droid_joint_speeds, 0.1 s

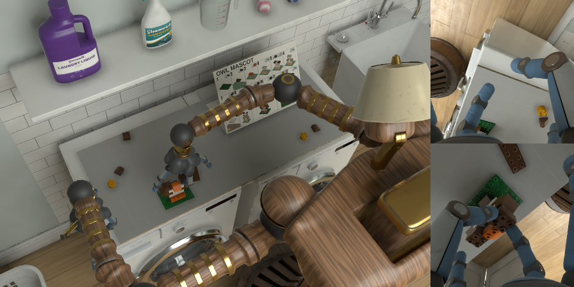R joints -16 87 -94 77 88 -85 -85, 517 340 127, 0 0 -100, -100 4 0, 25, tips 0 -22 178, 116 0 177, 0 22 179, -116 0 177. L joints 98 89 -97 100 88 -83 -109, 476 714 121, 0 0 -100, 36 93 0, 44, tips 0 32 178, 146 0 158, 0 -32 179, -146 0 157. Torso joints 344. Base. Camera -266 742 1674, 46 -32 -83, -50 -86 5

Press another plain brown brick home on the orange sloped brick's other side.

[-0.03, -0.02, -0.01, -0.03, -0.05, 0.04, 0.00, 0.95, 0.000, 0.000, 0.000, 0.000, 0.000, 0.000, 0.000, 0.000, 0.000, 0.000, 0.000, 0.000, 0.00, 0.00, 0.00, 0.00, 0.00, 0.00, 0.00, 0.78, 0.000, 0.000, 0.000, 0.000, 0.000, 0.000, 0.000, 0.000, 0.000, 0.000, 0.000, 0.000, 0.000, 0.000, 0.000, 0.00]
